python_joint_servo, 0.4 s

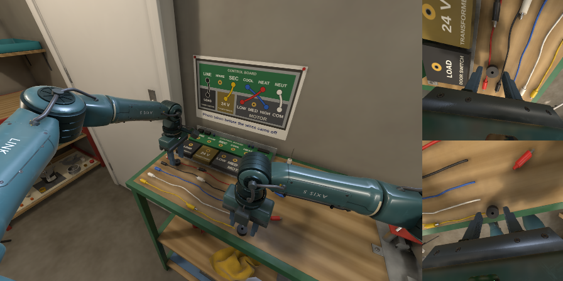R joints 72 19 -87 106 -106 92 103, 375 -13 33, -1 0 -100, -29 -96 0, 46. L joints 97 28 -124 58 -67 69 -82, 593 265 34, -1 1 -100, -96 28 1, 44. Torso joints 410. Base. Head 12 36. Camera 115 19 494, 79 18 -58, 22 -98 0
right.servo_j([1.265, 0.330, -1.513, 1.845, -1.854, 1.607, 1.792])
right.gripper.move(0.046)
left.servo_j([1.692, 0.488, -2.167, 1.016, -1.178, 1.196, -1.439])
left.gripper.move(0.044)
torso.move(0.410)
base.move(0.000, 0.000, 0.000)
head.move(0.218, 0.621)

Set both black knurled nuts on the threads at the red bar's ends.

right.servo_j([1.239, 0.329, -1.535, 1.827, -1.886, 1.580, 1.782])
right.gripper.move(0.043)
left.servo_j([1.656, 0.479, -2.167, 0.997, -1.186, 1.167, -1.443])
head.move(0.215, 0.621)
